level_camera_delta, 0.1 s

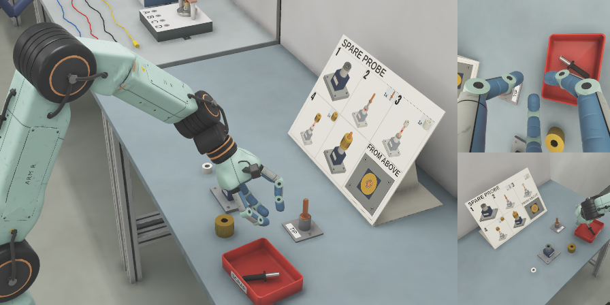R 66 933 1152, 56 80 -21, -83 55 -12, 32, tips 0 -24 147, 21 12 147, -20 12 147. Camera 1066, -1 56 83, 100 2 0

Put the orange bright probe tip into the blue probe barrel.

R527497532494497516501t500501500i500500500m499500499
